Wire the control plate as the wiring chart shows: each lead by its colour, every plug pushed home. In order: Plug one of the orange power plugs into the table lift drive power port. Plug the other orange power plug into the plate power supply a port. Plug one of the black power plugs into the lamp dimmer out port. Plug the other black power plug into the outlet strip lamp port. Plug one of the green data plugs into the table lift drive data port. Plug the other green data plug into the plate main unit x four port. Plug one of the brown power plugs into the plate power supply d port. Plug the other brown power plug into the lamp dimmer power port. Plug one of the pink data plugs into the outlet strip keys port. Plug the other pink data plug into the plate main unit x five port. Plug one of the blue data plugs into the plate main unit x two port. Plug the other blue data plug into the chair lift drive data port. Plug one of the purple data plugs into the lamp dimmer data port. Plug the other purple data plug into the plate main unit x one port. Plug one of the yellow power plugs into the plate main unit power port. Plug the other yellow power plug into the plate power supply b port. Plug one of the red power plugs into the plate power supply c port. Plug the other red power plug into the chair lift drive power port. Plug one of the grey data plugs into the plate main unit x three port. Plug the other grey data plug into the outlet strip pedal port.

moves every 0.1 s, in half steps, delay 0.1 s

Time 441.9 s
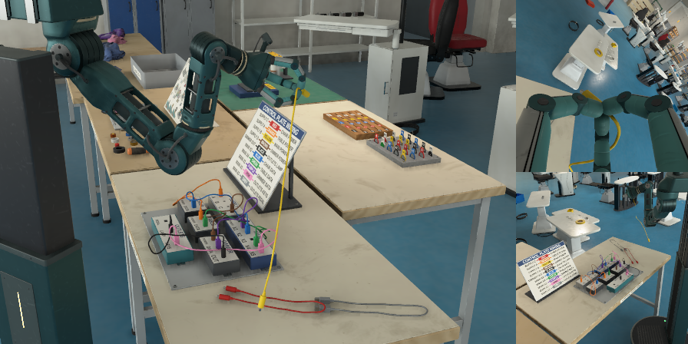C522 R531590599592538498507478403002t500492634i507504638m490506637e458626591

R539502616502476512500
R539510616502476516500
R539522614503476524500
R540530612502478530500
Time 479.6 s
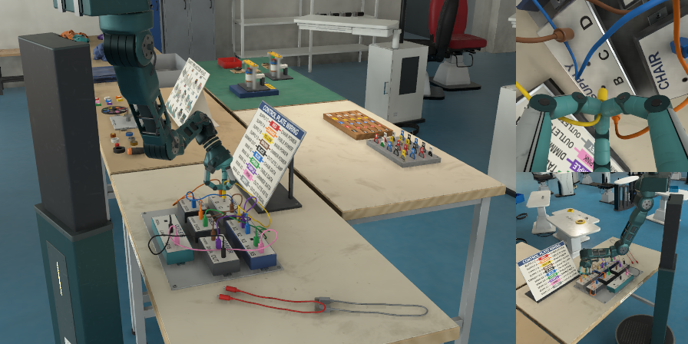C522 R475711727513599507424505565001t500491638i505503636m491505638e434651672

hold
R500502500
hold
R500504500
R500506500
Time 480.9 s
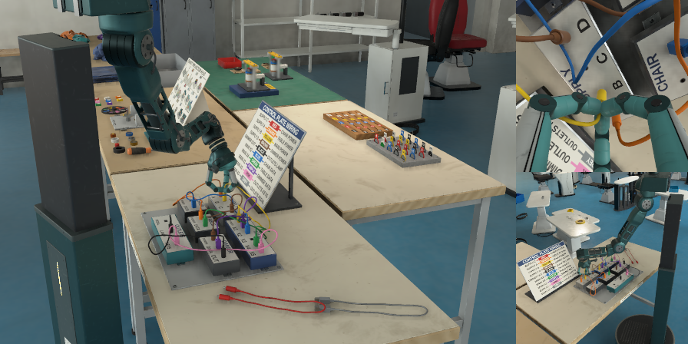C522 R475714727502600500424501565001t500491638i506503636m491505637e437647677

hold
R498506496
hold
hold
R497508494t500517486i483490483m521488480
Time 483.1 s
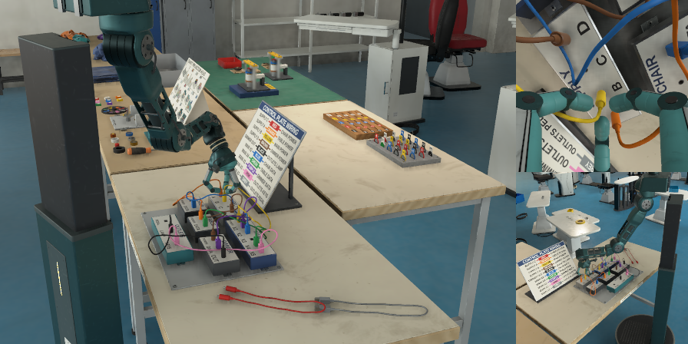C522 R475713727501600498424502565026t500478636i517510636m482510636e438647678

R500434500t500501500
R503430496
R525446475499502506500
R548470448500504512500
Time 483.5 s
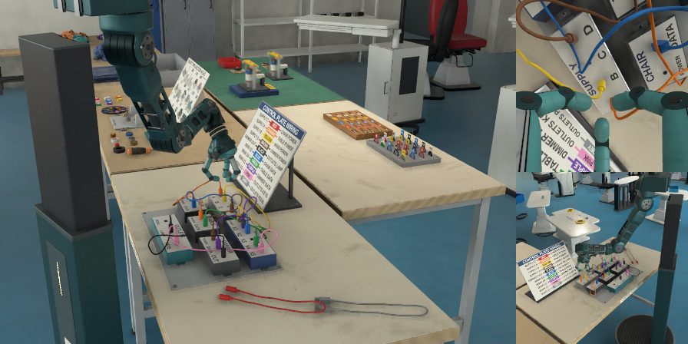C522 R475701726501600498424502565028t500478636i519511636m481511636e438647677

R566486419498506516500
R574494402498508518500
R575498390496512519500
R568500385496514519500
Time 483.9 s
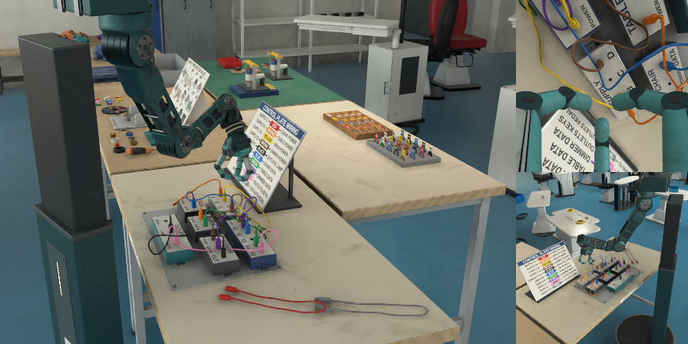C522 R487696712490599498427494568028t500478636i519511636m481511636e445649670

R557502380496514517500
R551504379496516517500
R547506375496516517500
R540510374498516516500
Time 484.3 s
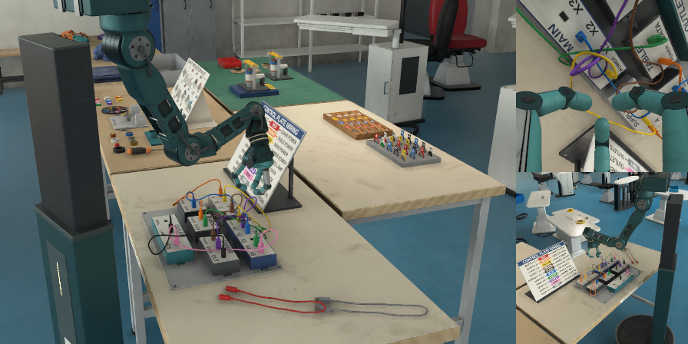C522 R500696687477597498436486576028t500478636i519511636m481511636e452650660

R532514371498516514500
R524516372498516514500
R516520371498516512500
R506526370498516512500
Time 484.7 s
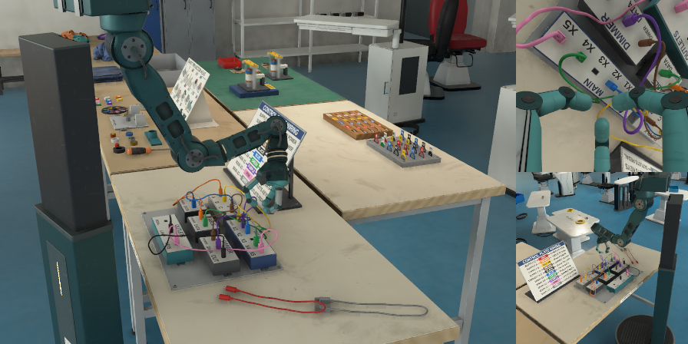C522 R507699660465594500448480583028t500478636i519511636m481511636e457651650

R494532372498516512500
R482536375498516512500
R469542379498516512500
R457548384498516514500
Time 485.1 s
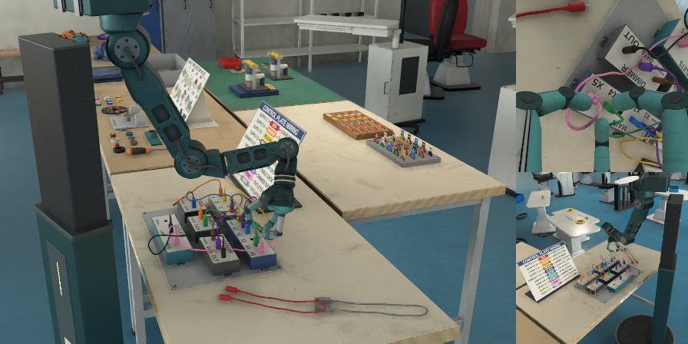C522 R506705633456590505460476588028t500478636i519511636m481511636e458651640

R448550390498516514500m501499500
R441552397498516512500
R440550409497514510500
R444546422499512508500
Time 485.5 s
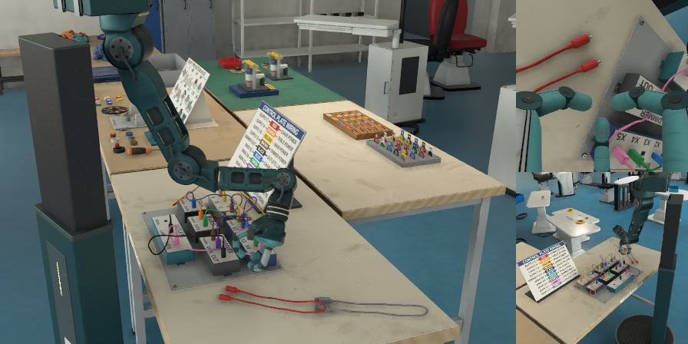C522 R495715609448585510474473593027t500478636i519511636m481511636e456652631

R452540440499510504500
R462532454498508502500
R479518474
hold
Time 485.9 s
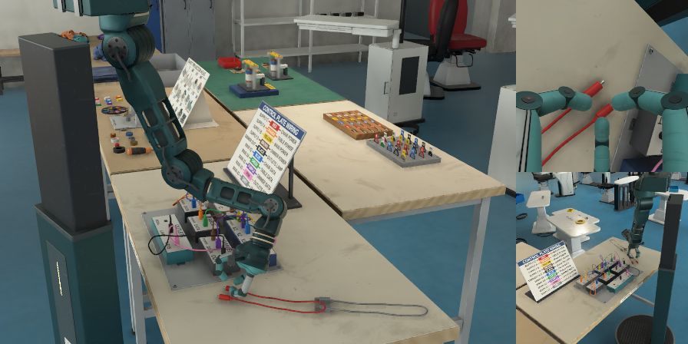C522 R485724596445582515483472594027t500478636i519511636m481511636e454652626

hold
R502500502500500500500
hold
hold
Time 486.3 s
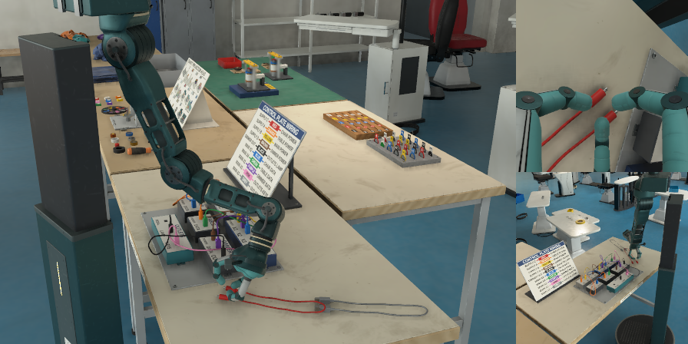C522 R484725595445582515483472594027t500478636i519511636m481511636e454652625

R500516500500496502500
R500530502500492502500
R500530502
R500522500
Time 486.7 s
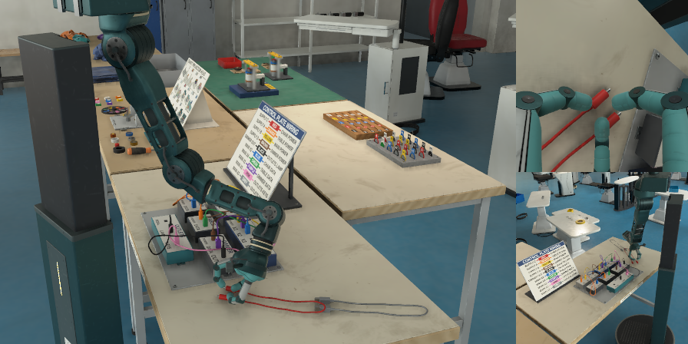C522 R484728595444582514481471594027t500478636i519511636m481511636e456651625

R500518500
R500518500t500502500i498499500m502499500
Rt500505500i496498500m503498501
R496510501
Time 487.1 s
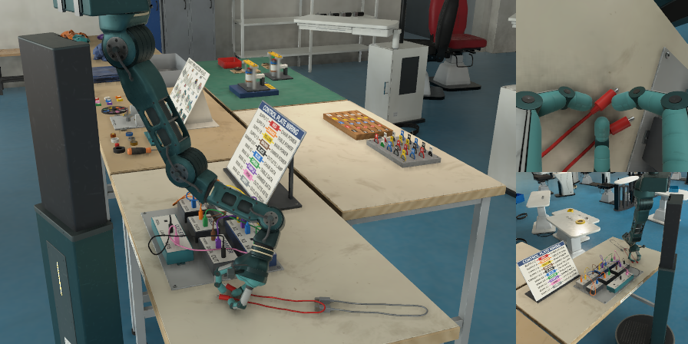C522 R485731595444582513480471594025t500478636i519511636m483510635e458650624

Rt500504500i496498500m503499501
R494510499t500504500i496498500m503498501
Ri496498500
Rt500504500i496498500m503498501
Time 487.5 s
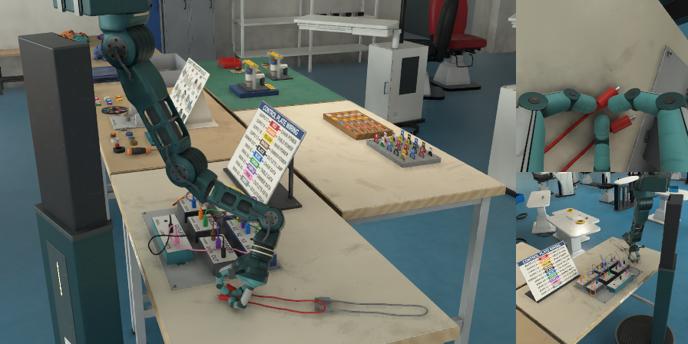C522 R485732595445582513480471594016t500484636i514508636m486508635e458650624

Rt500504500i499500500
Rt500499500m503498501
Rm503498501
Rm504498501
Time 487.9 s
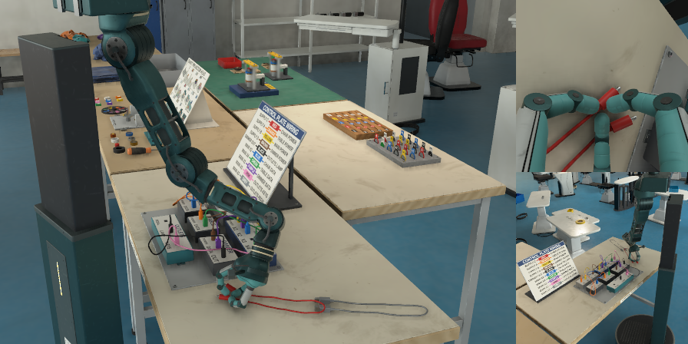C522 R485732595445582514480471594012t500487636i513508637m488507636e458650624

Rm504498500
Rm504498500
Rm504498500
Rm504498500
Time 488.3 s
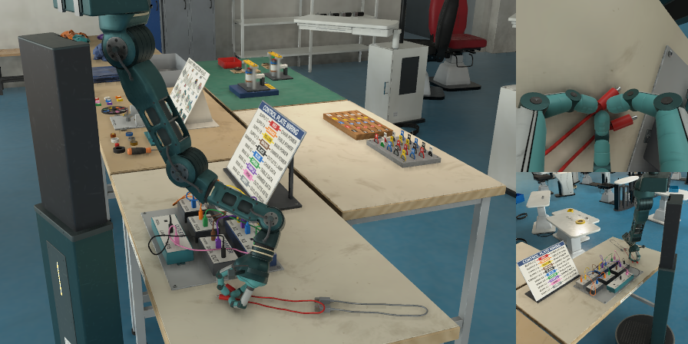C522 R485732595445582514480471594011t500485636i513508636m491505636e458650624

Rt500502499i497498498m502499498
Rt500504498i495497497m503498497
hold
hold
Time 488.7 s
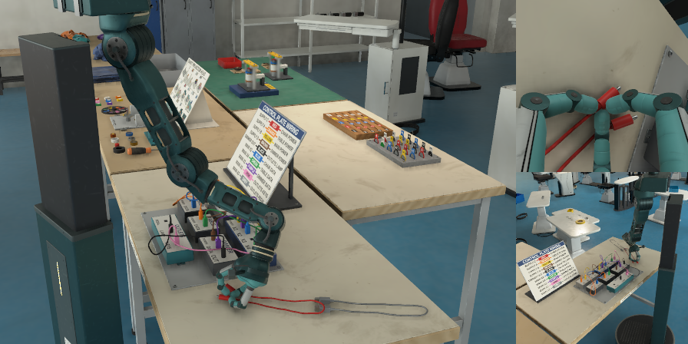C522 R485732595445582513480471594008t500486636i512507635m492505635e458650624

Ri497498499m504498497
R492508499t500504498i497498499m505497497
R492510499i497498499m506497496
R492512499t500505497i496498499m506496496
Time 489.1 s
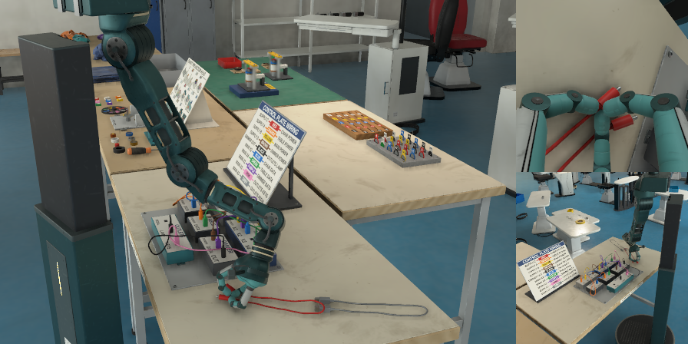C522 R485732595445582513480471594006t500486636i509505633m492505635e458650624

R492512499t500505497i497498499m507496495
R492514499t500506497i497498499m508495495
Rt500506496i496498498m509495494
hold
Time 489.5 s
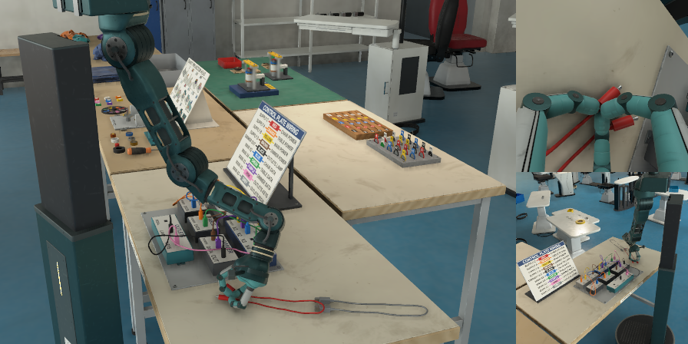C522 R485732595445582513480471594003t500487636i507504632m492505635e458650624

hold
R492512501
R492506501
R492498501
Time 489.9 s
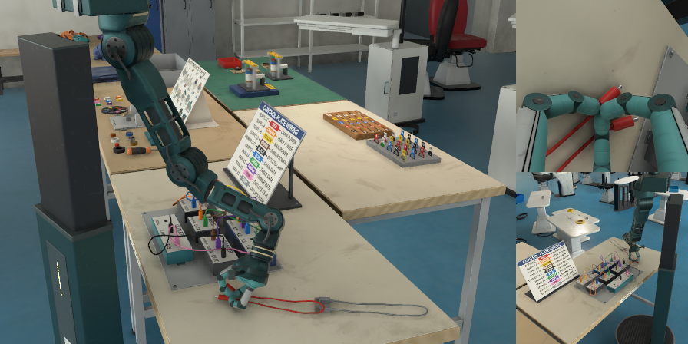C522 R485732595445583513479471594003t500488635i506504632m492505636e458650624

R492484501
R492472501
R496462501t500505497i497498499m509495494
R498460500t500504498i498499500m507496495
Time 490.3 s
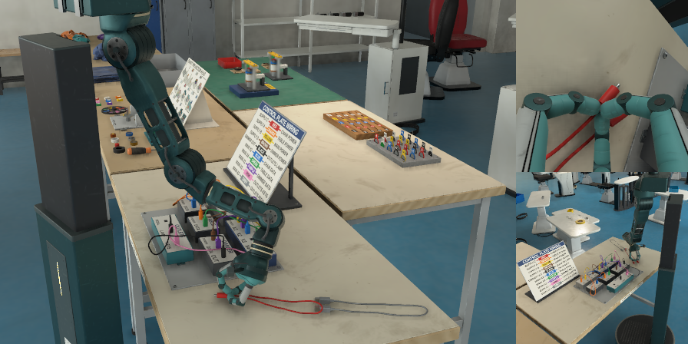C522 R484729595444582513480471594002t500488635i506504632m492505636e455651625

R498474500
R500490500m508496495
Rt500505497
hold
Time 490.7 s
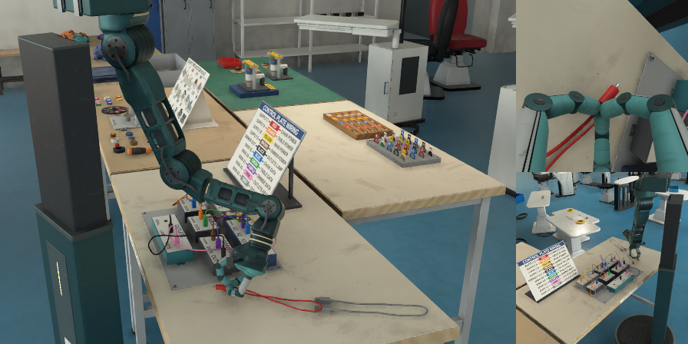C522 R484723595444582513480472594002t500488636i506504633m492505637e453652626

hold
R502496500500500498500
R512476497497504492500i497498498m509495494
R525452493494508485500
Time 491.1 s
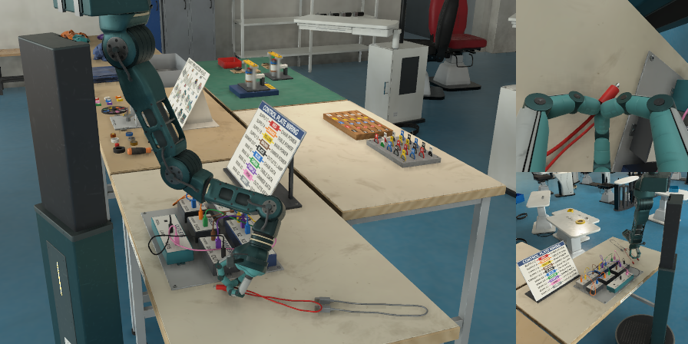C522 R484723595444582513480472594002t500489636i506504633m492505637e454652626

R539426489493510477500
R547406488492512469500
R555390487489512461500t500507496i495497497m510494492
R557380489489514457500m511494491
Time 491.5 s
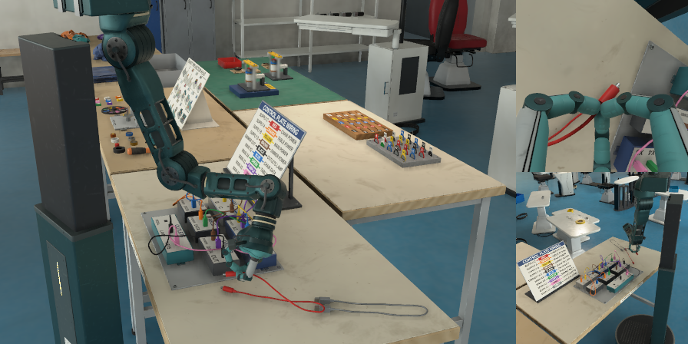C522 R492709593459591512483479596002t500488636i506504633m492504637e451653626

R557376489488514455500t500508495i493496496m512493491
R557374489488514455500m512493490
R555372489488512455500t500508494i493496495
R553372489488512455500m513493490
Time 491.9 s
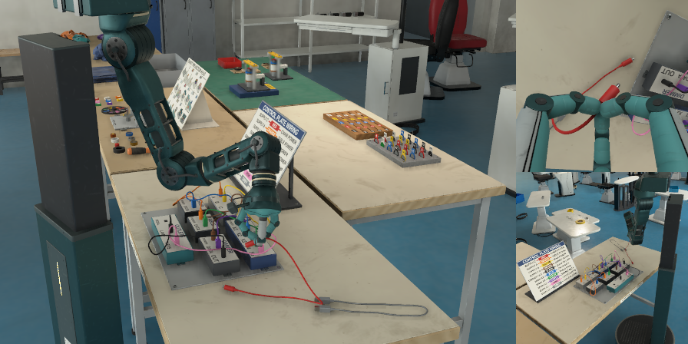C522 R505684590492599506488493599001t500489637i506503634m492505638e452653626

R549372490488512453500
R547372490488512453500
R545372492490512453500
R543372492490510453500
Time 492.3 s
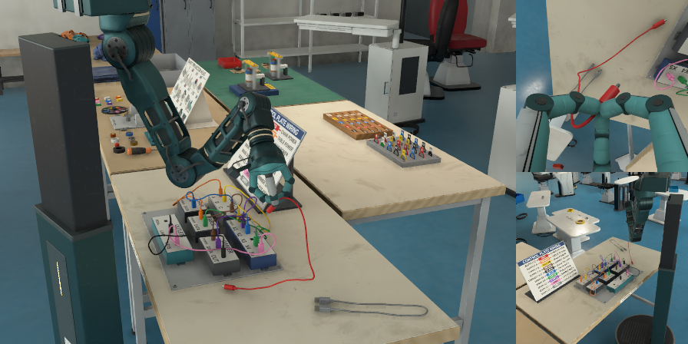C522 R517657588526597496496505600001t500489637i506503634m492505638e459650623

R541372493490510453500
R539370493490510453500
R537370493490510453500
R534374500491510457500t500508494
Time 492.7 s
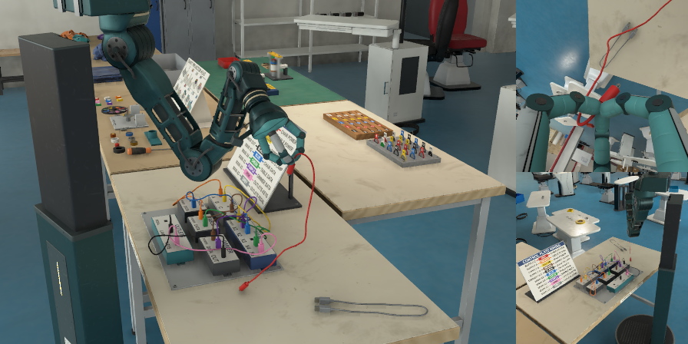C522 R526629586556582487507511599001t500489637i506503634m492505638e469643620

R529398535490506469500
R526426575488502483500
R525450604489496491500
R525464616491490495500
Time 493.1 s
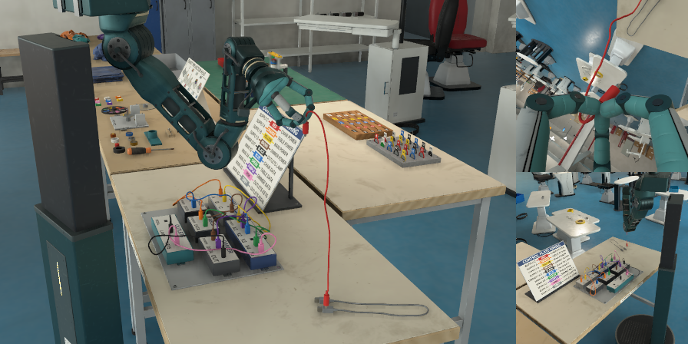C522 R533606592572565478514516598001t500489637i506503634m492505638e480636625

R523474618497482494500t500507495i495497496m512493491
R523480616501476494500t500506496i496498497m510494493
R523488614503472494500
R521496614505470495500
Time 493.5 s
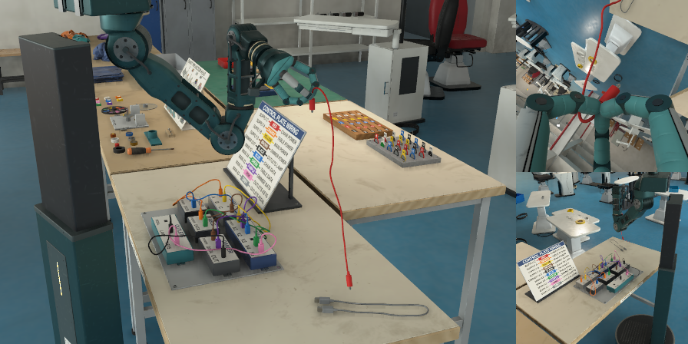C522 R538600617577561485504519598001t500489637i506503634m492505638e484633642

R521506616510462497500
R521514616512456497500
R517518615512456498500m511494492
R515518615510462503500t500507495i495497496m512493491
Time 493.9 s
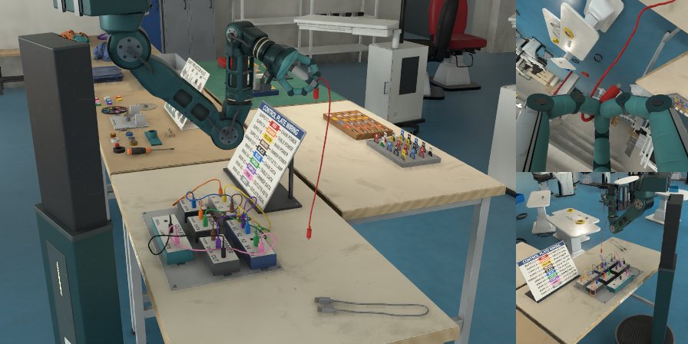C522 R543601642580559509479514597001t500489637i506503634m492505638e481634651

R514530613507468511500t500508494i494496495m513493490
R514546607503474520500t500509494i493496495
R493568592495480523500
R475578574491484521500
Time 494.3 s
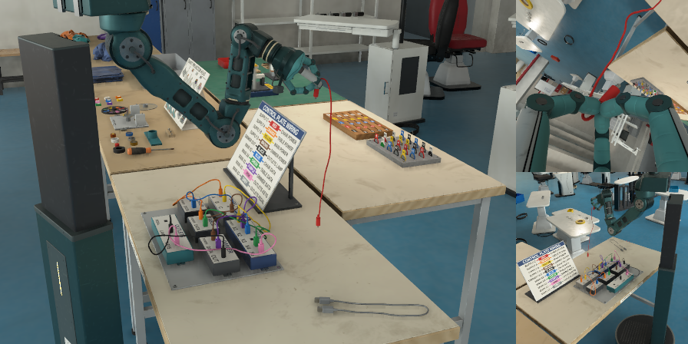C522 R545607666571564530456506590001t500489637i506503634m492505638e478635658

R475556541494492515500t500508495i494497496m512493491
Rt500506495i496498497m511494492
hold
hold
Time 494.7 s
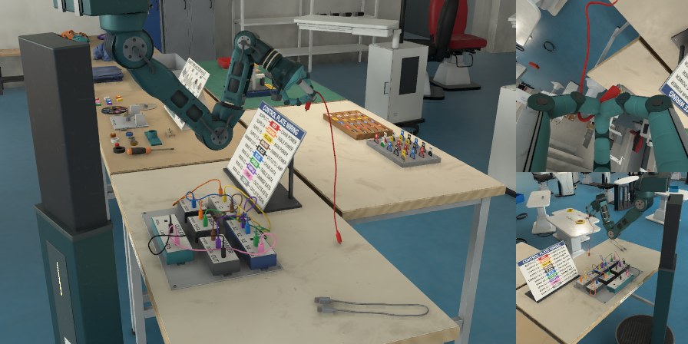C522 R541619677561573531450505586001t500490637i506503634m492505638e473638662

Rt500507495
hold
R493510507498498502500
R471548526493494509500
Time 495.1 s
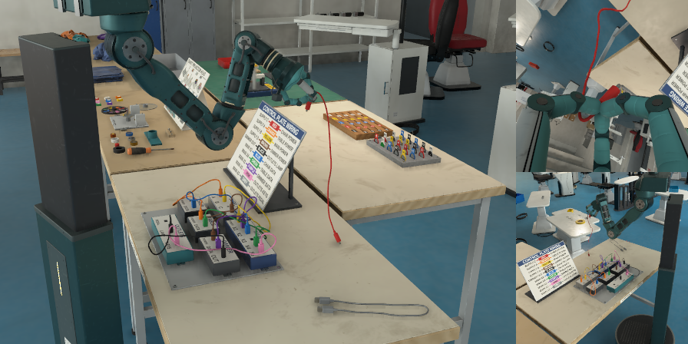C522 R541619676561573531450505586001t500490637i506503634m492505638e473638662

R449588547486490518500
R437606556483488524500
R433608557483488524500
R433608557483488524500
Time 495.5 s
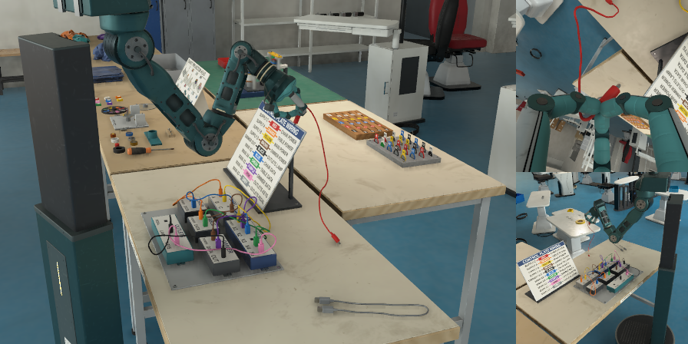C522 R532634684551581529444506583001t500490637i506503634m492505638e463644663

R434608555483488522500
R434610553481488523500
R436610550481488523500i495497496
R438612552483486524500
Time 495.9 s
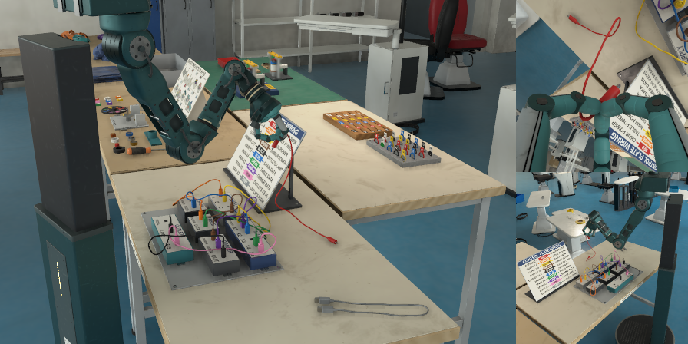C522 R518657695535592520436507577001t500490637i506503634m492505638e451650663

R444616551483486522500t500508494i494497495m512493490
R452618548483488522500i493496495m513492490
R459622545482488520500t500509493i493496494m514492489
R471624544484488520500
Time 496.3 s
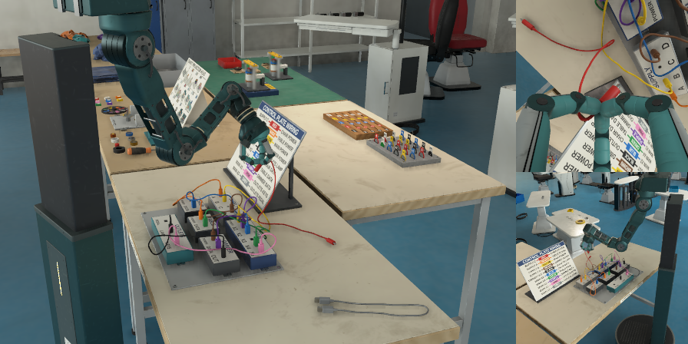C522 R505682706518598510428506570001t500490637i506503634m492505638e445651664

R485622538486490518500
R498610529492494515500
R506592519496498513500
R509568511499502508500
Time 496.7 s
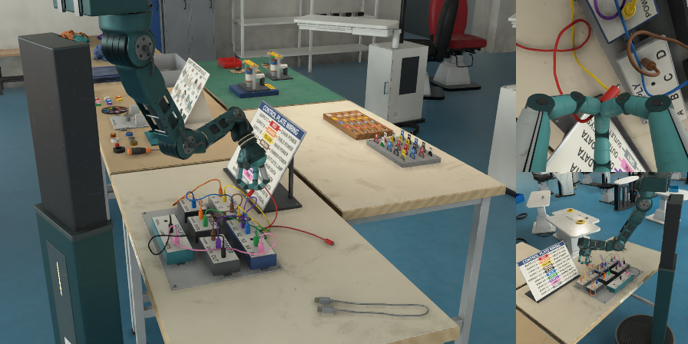C522 R501707713504600500423503564001t500490637i506503634m492505638e447648671

R506548503502502504500
R500534498
R494524497t500508495i494497496m512493491
R487506496500500500500t500507495i496497497m511494492
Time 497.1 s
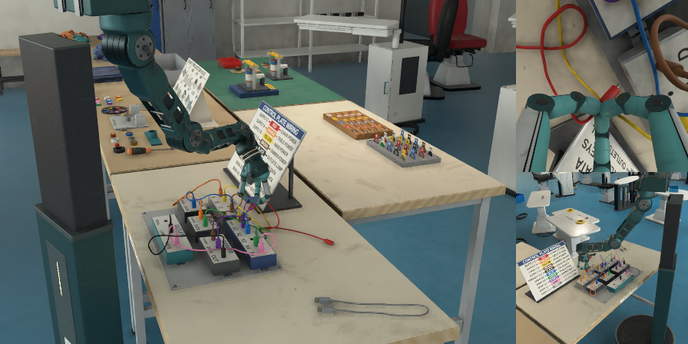C522 R502719715500600500424500564001t500490637i506503634m492505638e450645674

R483492494
R481484494
R479480493
R477482491
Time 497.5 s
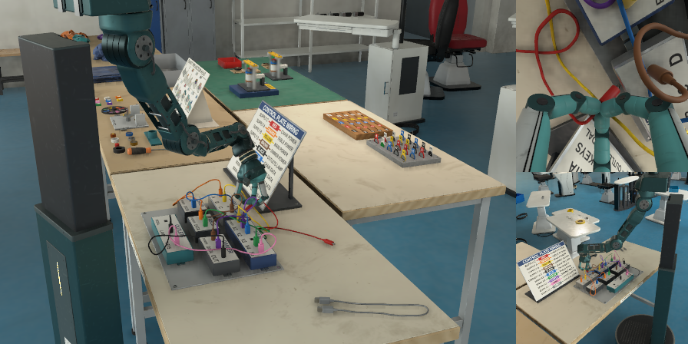C522 R499719714500600500424500564001t500490637i506503635m492505638e448647672

R475486491t500506496i497498497m510494493
R472490489t500505496i498499498m509495494
R470494490i497498498
R474500489t500506496i496498497m510494493
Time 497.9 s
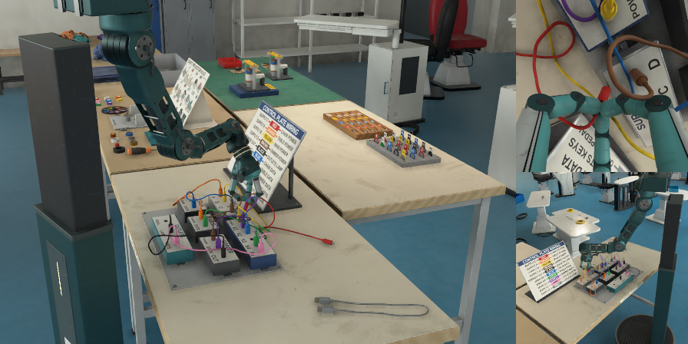C522 R494715712501600501424500564001t500489637i506503635m492505639e444650669

R481502492t500507495i495497496m511493491
R489496495t500508495m512493491
R496490499t500509494i494496494m514492489
R500480500t500510493i493496493m514492488
